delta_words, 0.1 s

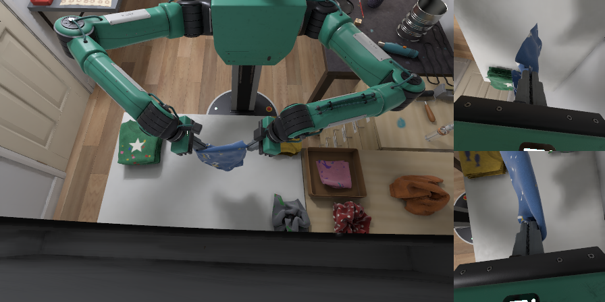R -94 686 291, 48 88 0, -3 1 -100, 2. L 75 682 288, -48 88 3, -4 1 -100, 2. Base. Camera 970, -1 93 37, 100 1 0

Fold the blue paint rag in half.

R right 1 away 1 tipaway 0 close 2 L right 2 down 1 tipaway 0 close 2 B500500500
